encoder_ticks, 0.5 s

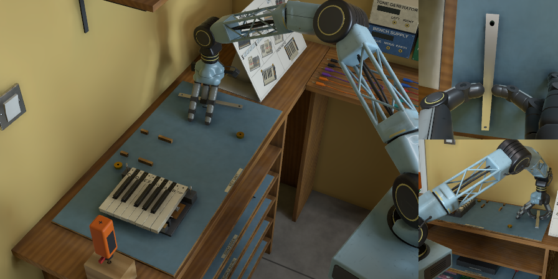R joints 30 60 37 67 -35 64 -105, 889 -160 14, 0 1 -100, -39 92 1, 12, tips 0 -19 157, 30 118 163, 0 16 159, -30 117 163. Torso joints 445. Camera -124 1021 1223, 49 -57 -67, -76 -65 0
2385,2729,2464,2815,1654,2770,855,12,0,-19,157,30,118,163,0,16,159,-30,117,163,445

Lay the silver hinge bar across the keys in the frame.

2384,2721,2463,2818,1653,2772,858,0,0,-16,156,30,112,168,0,14,158,-30,111,168,445
